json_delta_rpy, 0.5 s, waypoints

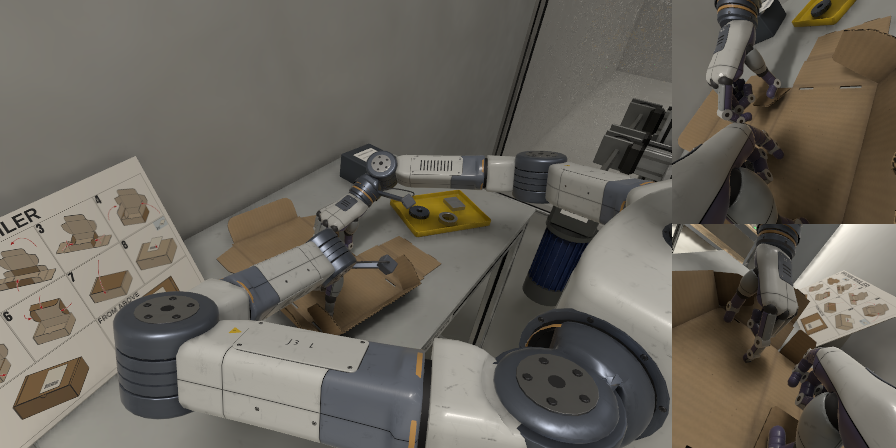R 611 -49 28, 0 30 -95, -1 95 30, 30, tips 16 15 107, 16 76 107, 6 44 74, -10 40 66, -22 39 59. L 517 37 16, 0 0 -100, -77 64 0, 48, tips 14 -3 123, 15 -89 124, 6 -44 74, -10 -40 66, -22 -39 59. Base. Camera 32 507 675, 59 -57 -57, -66 -75 7

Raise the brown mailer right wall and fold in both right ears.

{"right": {"position": {"x": 2.8, "y": 7.2, "z": -16.1}, "rotation": {"roll": -3.0, "pitch": 0.2, "yaw": 0.0}, "grip": 0.30, "thumb": {"thumb_x": 0.0, "thumb_y": 1.0, "thumb_z": -1.0}, "index": {"index_x": -0.3, "index_y": 0.1, "index_z": 0.9}, "middle": {"middle_x": 0.0, "middle_y": 0.0, "middle_z": 0.6}, "ring": {"ring_x": -0.1, "ring_y": 0.1, "ring_z": 0.4}, "little": {"little_x": 0.5, "little_y": -0.1, "little_z": 0.7}}, "left": {"position": {"x": 0.1, "y": 2.4, "z": -19.2}, "rotation": {"roll": 0.0, "pitch": 0.4, "yaw": 0.0}, "grip": 0.35, "thumb": {"thumb_x": -0.3, "thumb_y": -12.2, "thumb_z": 0.0}, "index": {"index_x": 1.0, "index_y": 5.2, "index_z": 0.1}, "middle": {"middle_x": 0.0, "middle_y": 0.4, "middle_z": 0.4}, "ring": {"ring_x": -0.3, "ring_y": -0.1, "ring_z": 0.6}, "little": {"little_x": 0.4, "little_y": 0.0, "little_z": 0.6}}}
